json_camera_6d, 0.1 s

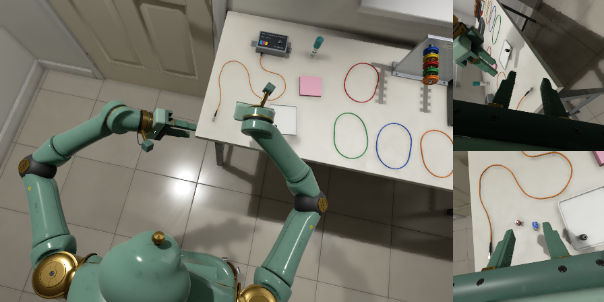R 80 -137 911, 1 -32 95, 98 20 5, 45. L -116 -63 882, 86 14 49, -51 37 78, 40. Camera 917, 1 -28 -96
{"right": {"position": [0.080, -0.137, 0.911], "rotation": [0.204, -0.927, -0.316, 0.979, 0.197, 0.054], "gripper": 0.045}, "left": {"position": [-0.116, -0.063, 0.882], "rotation": [0.077, 0.917, -0.391, -0.507, 0.374, 0.777], "gripper": 0.040}}

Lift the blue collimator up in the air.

{"right": {"position": [0.081, -0.137, 0.918], "rotation": [0.215, -0.958, -0.189, 0.977, 0.212, 0.034], "gripper": 0.040}, "left": {"position": [-0.105, -0.074, 0.884], "rotation": [0.154, 0.854, -0.497, -0.485, 0.503, 0.715], "gripper": 0.040}}
